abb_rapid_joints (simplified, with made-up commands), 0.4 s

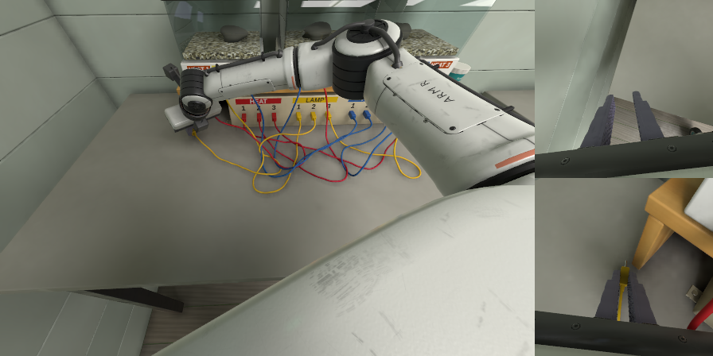R joints 96 15 -110 71 66 -49 61, 705 -50 32, 64 12 -76, 18 -98 0, 14. L joints 149 79 -118 118 99 -94 37, 416 379 216, 38 0 -93, 0 -100 0, 30. Torso joints 389. Base. Head -27 51. Camera 138 -35 417, 56 -29 -78, -45 -89 0
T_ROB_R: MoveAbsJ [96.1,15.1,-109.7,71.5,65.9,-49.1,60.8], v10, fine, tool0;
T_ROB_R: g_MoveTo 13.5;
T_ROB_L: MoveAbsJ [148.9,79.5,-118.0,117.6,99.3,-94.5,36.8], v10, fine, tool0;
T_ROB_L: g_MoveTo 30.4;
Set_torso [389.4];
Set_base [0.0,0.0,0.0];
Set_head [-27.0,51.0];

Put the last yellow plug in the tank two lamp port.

T_ROB_R: MoveAbsJ [104.6,19.8,-107.2,88.0,66.2,-59.5,70.1], v300, fine, tool0;
T_ROB_R: g_MoveTo 0.4;
T_ROB_L: MoveAbsJ [149.0,79.4,-117.9,117.6,99.4,-94.5,36.8], v10, fine, tool0;
Set_torso [388.6];
Set_base [-0.2,0.1,0.0];
